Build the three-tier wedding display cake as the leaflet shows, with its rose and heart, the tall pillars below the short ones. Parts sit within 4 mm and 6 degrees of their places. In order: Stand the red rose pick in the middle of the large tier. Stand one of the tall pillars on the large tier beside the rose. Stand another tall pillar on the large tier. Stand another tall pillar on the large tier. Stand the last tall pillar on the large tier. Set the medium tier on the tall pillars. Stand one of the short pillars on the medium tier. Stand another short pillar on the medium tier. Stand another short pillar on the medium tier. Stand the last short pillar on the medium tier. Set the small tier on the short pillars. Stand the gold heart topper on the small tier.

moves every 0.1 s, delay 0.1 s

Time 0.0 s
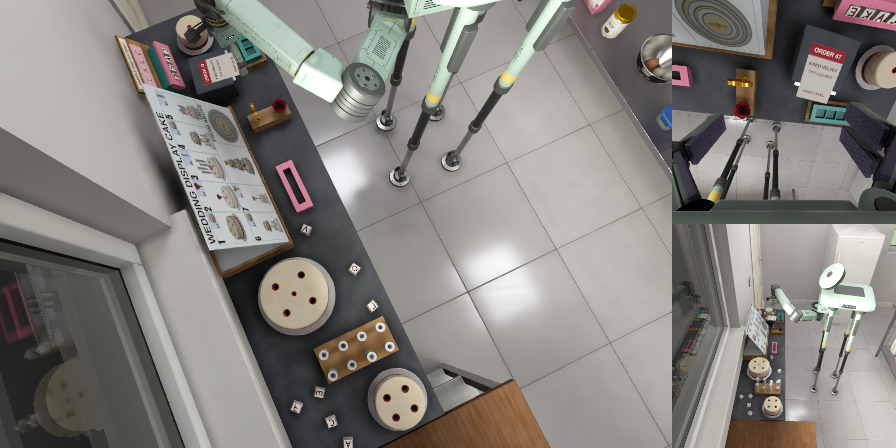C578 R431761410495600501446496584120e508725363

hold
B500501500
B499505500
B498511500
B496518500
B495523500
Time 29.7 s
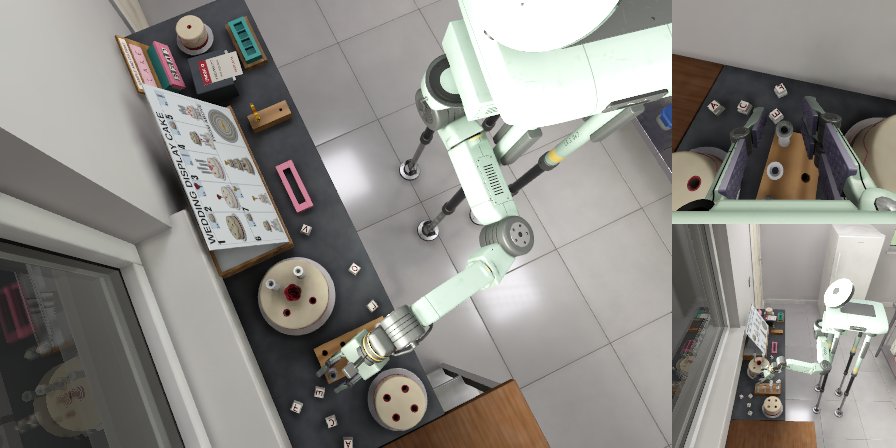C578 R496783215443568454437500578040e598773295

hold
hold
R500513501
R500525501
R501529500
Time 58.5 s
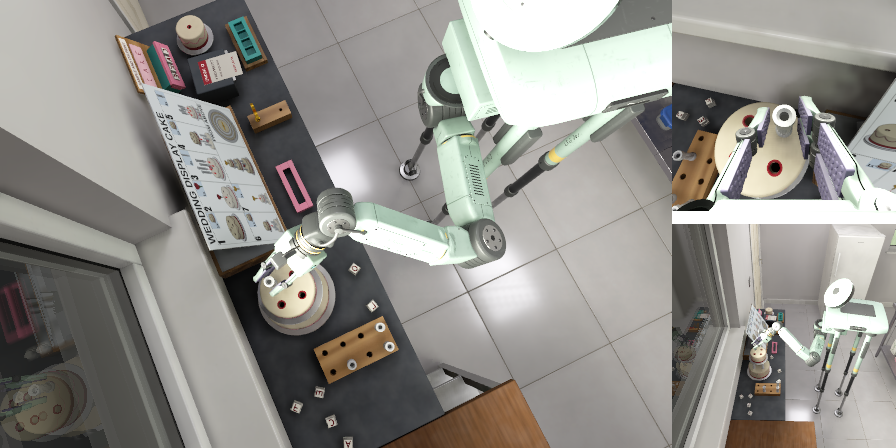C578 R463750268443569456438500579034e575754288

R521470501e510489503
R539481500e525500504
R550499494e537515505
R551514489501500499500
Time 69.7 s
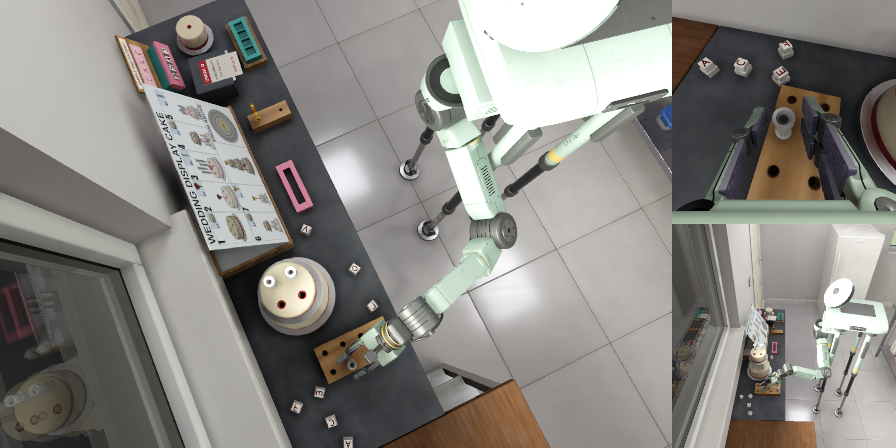C578 R507802221443568454437500578040e600801305

R500499500500500500472
hold
R500500500
hold
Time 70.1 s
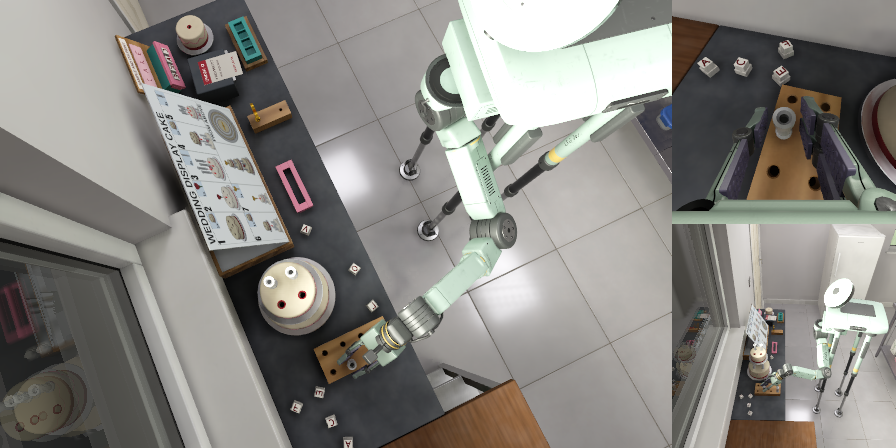C578 R507802221443568454437500578033e600801305

hold
hold
hold
hold
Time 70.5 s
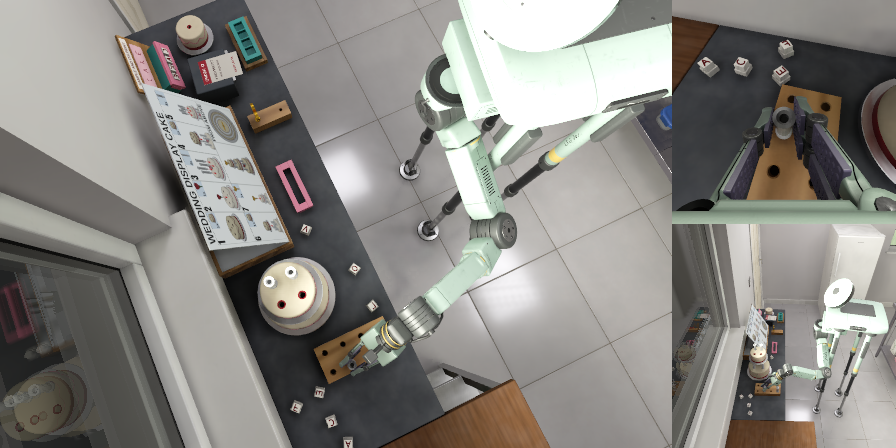C578 R507802221443568454437500578021e600801305

hold
hold
R500484500
R499468501
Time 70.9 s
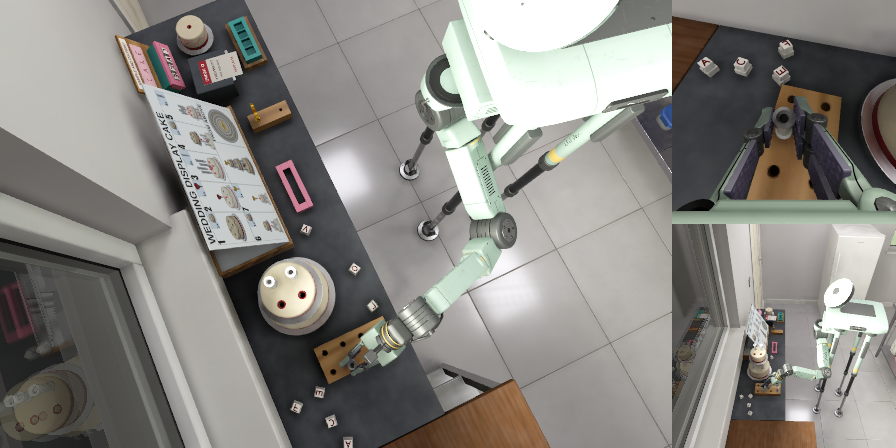C578 R507802221443568454437500578021e600801305

R497454503
R492449506
R485449512
R479452516
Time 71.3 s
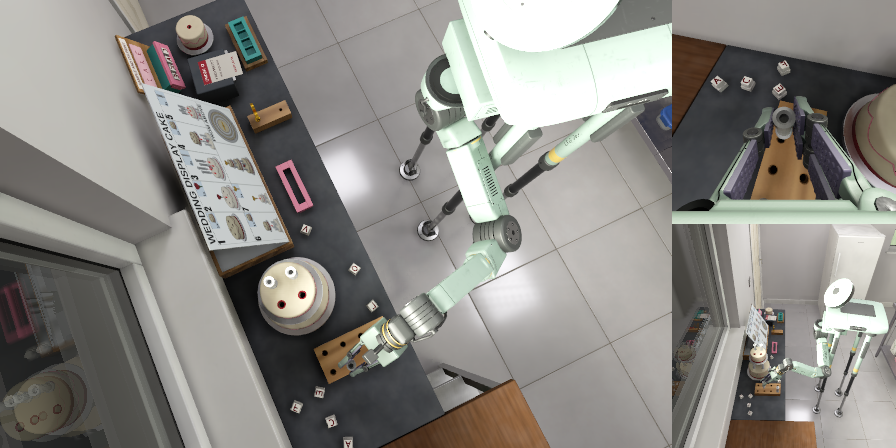C578 R506785222443568454437500577021e599791300

R475454519
R474454520
R474455521
R473456521
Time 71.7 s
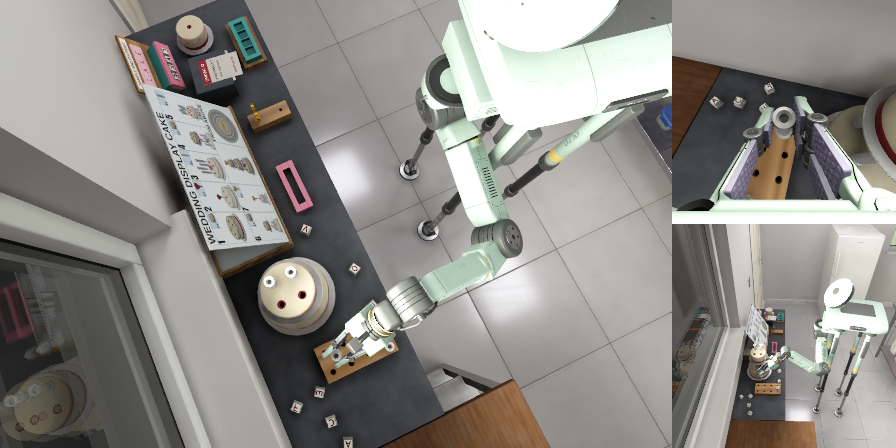C578 R497766230443568454437500577021e594778294

R472456522
R472459523
R471461525
R469464528
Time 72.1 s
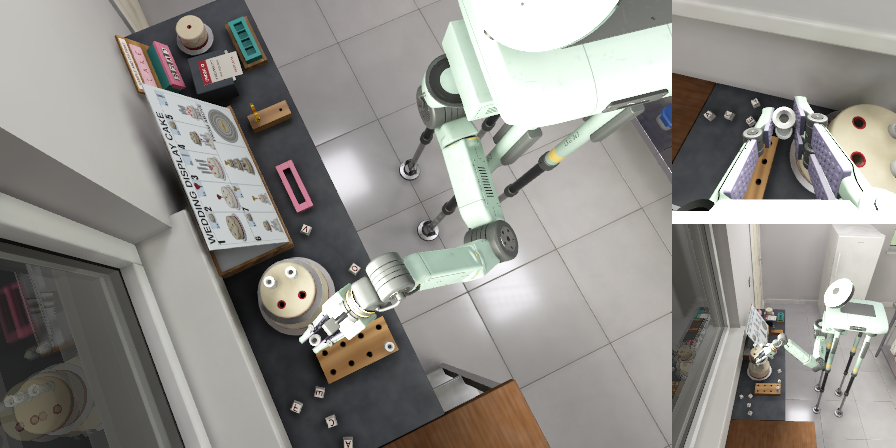C578 R485748239443569454437500577021e585764290

R467470531
R467479532e474480498
R474498527e481496498
R483514518
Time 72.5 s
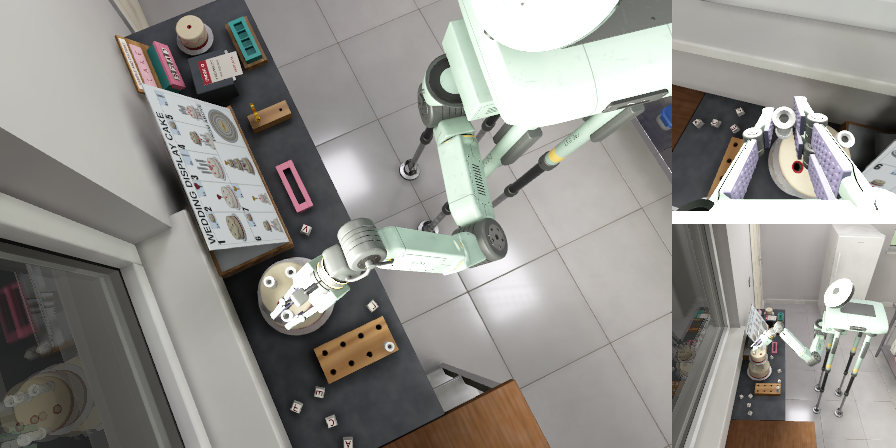C578 R472735251443568454437500577021e574752289

R493515507
R498507502
hold
hold
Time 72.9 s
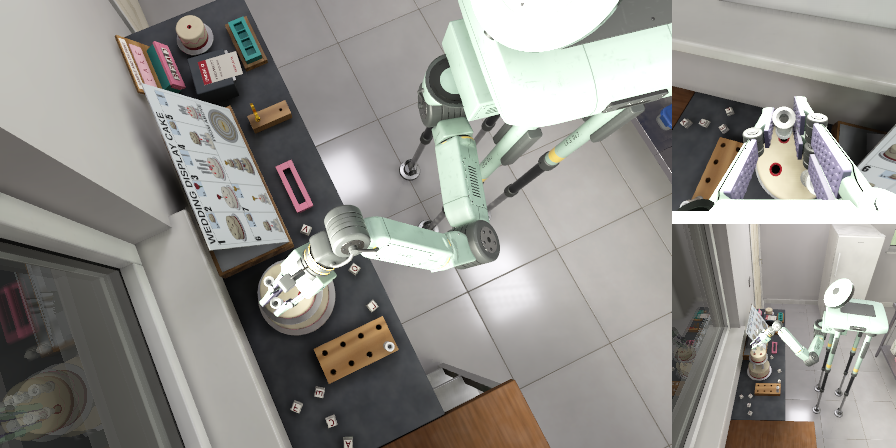C578 R468739256443568454437500577021e572755288

R500504500
R500510500
R500516500
R500519500
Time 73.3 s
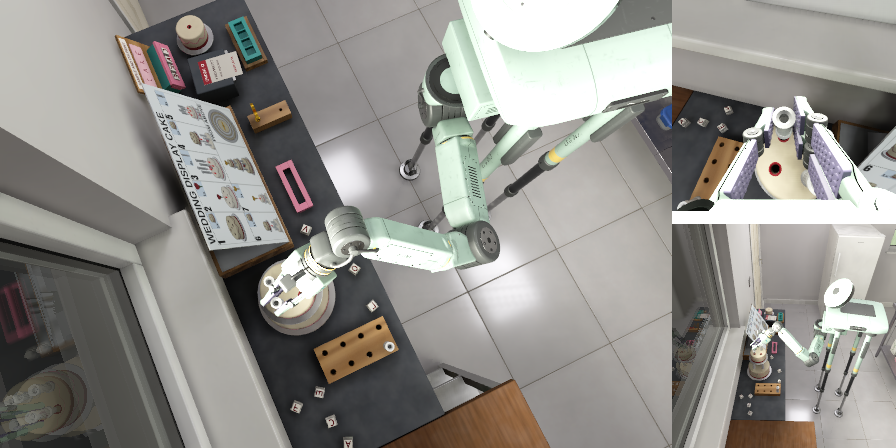C578 R468742256443568454437500577021e572756288

R500520500
R500517500
R500511500
hold
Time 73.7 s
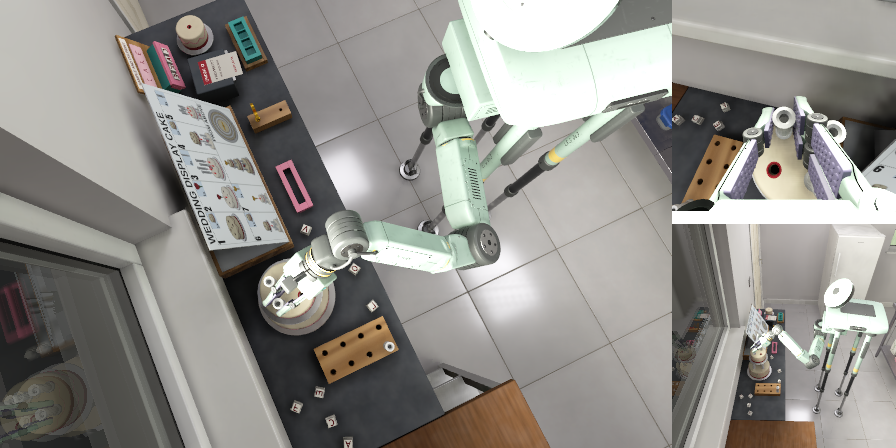C578 R468749256443568454437500577021e574761288

hold
hold
R500501500500500500510
hold
hold
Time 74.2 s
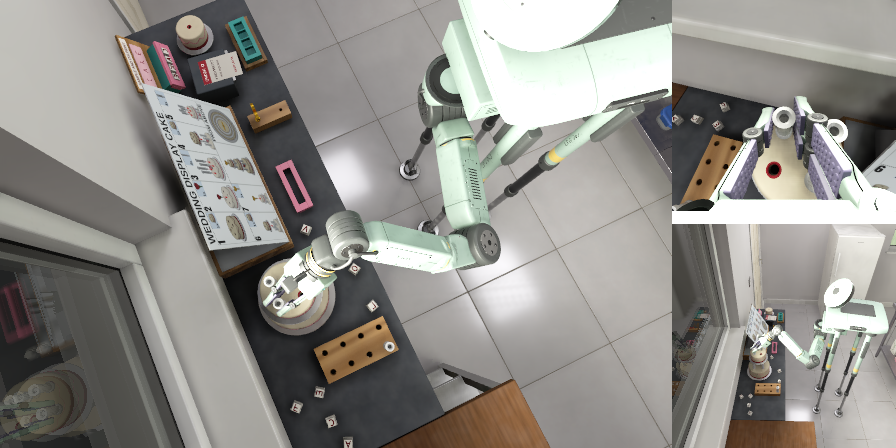C578 R468749256443568454437500578023e575762288

hold
R501491500500500500509
R501477500
R512470502
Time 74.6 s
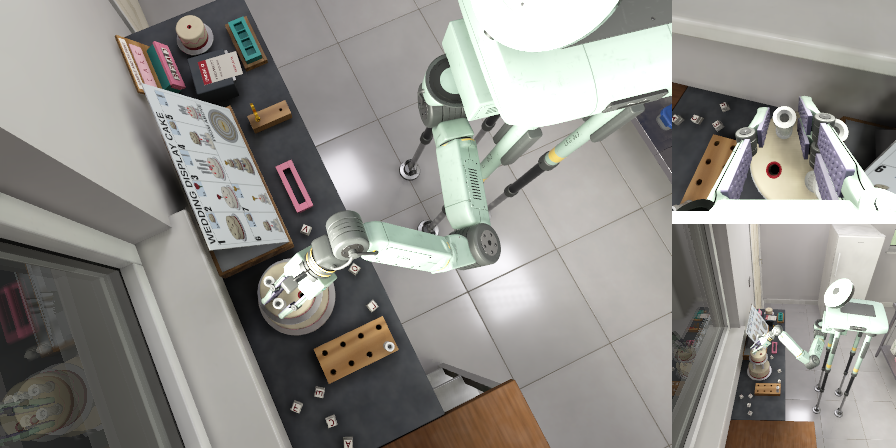C578 R468747256443568454437500577037e574760288

R530474503500500499500
R545491499
R548512492
R544528485
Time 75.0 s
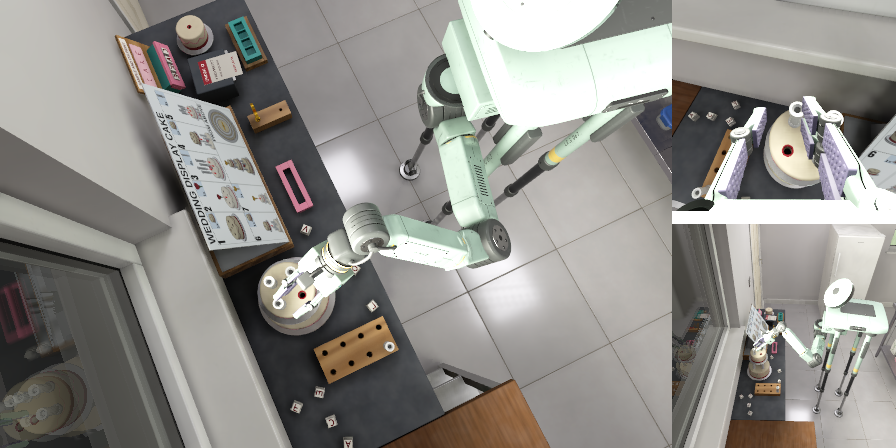C578 R478739257444568454437500577040e581757289

R541536482501500499500
R539538481
R537539482
R537539482
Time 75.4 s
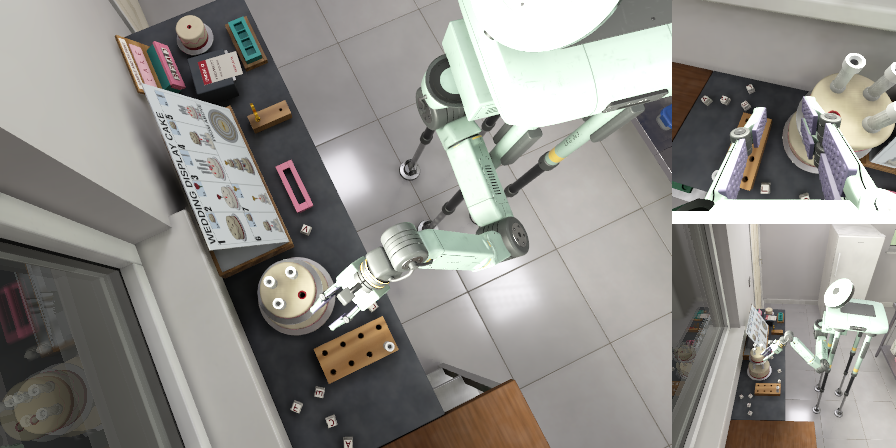C578 R496752250444569454437500578040e595771294

R537540481501499499500e522537518
R537540481
R536540482
R536539482
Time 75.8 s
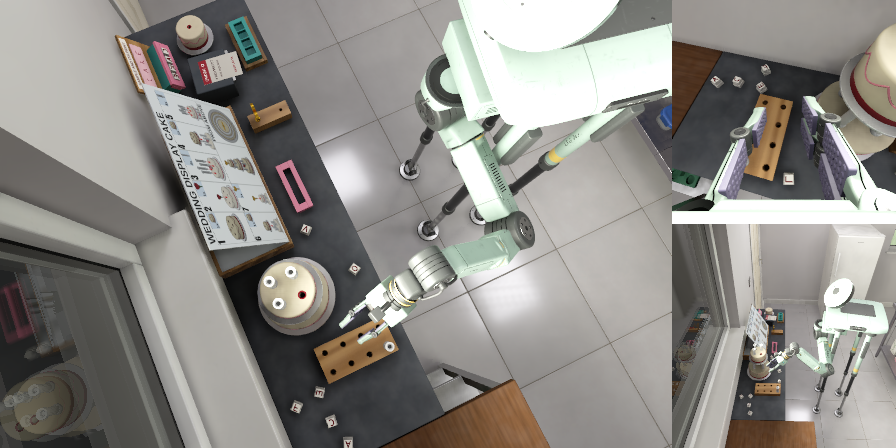C578 R511769242444569454436500577040e605786301

R536538481
R534537483501500499500
R530532485
R522523490
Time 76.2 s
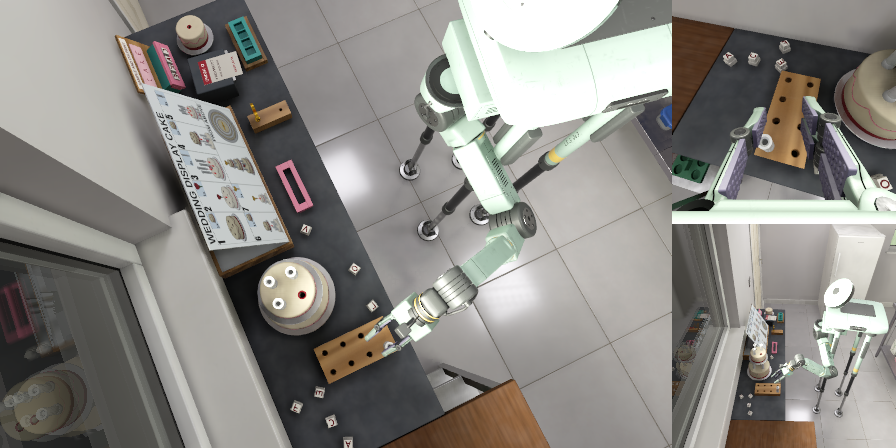C578 R526785235444570455436500577040e612798310

R510510495
hold
hold
hold
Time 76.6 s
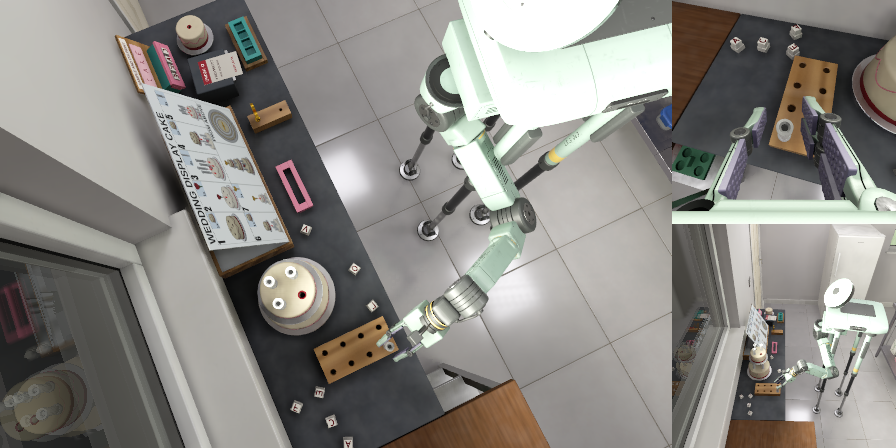C578 R531791232445570455437500577040e614802314

hold
R499513501e496512504
R499525501e488527509
R499529500e487529511
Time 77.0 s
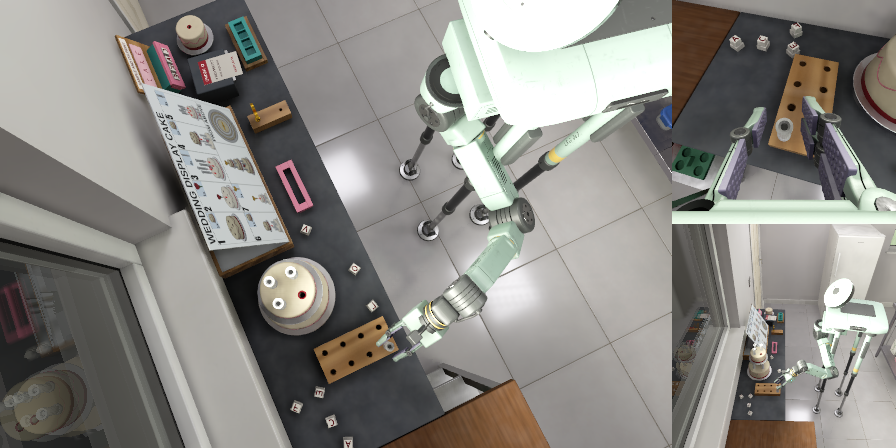C578 R531794232445570455436500577040e613803314

R500522500
R501513500
R500505500
hold
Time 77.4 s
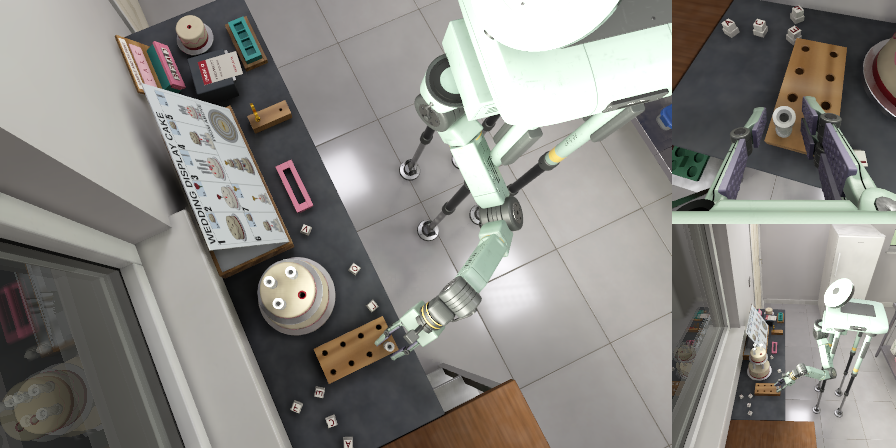C578 R531802232445570455436500577040e610812318

R500500500500500500472
hold
hold
hold
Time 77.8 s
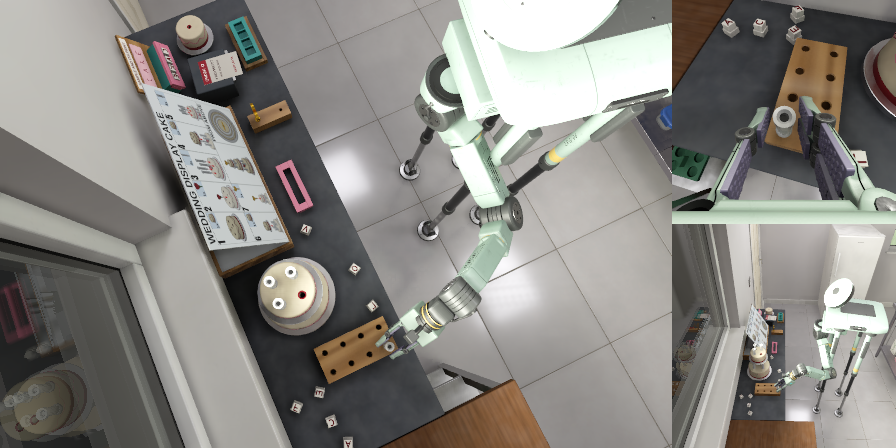C578 R531802232445570455436500577029e610812318

hold
hold
hold
hold
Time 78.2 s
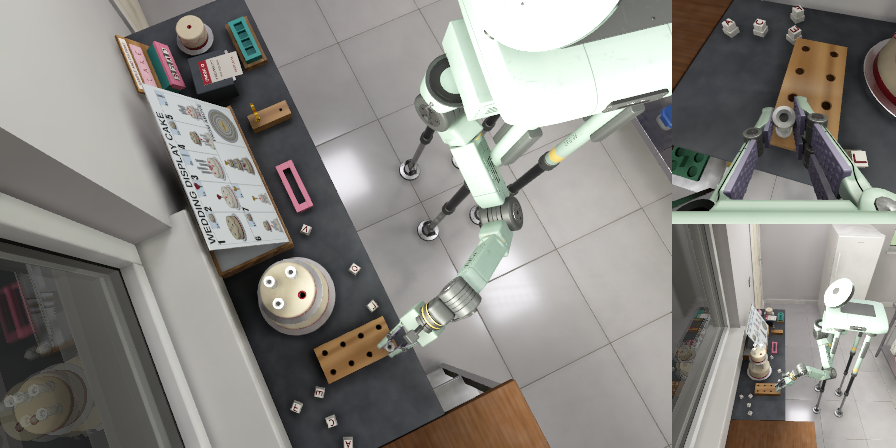C578 R531802232445570455436500577021e610812318

hold
hold
R500484500
R499467501
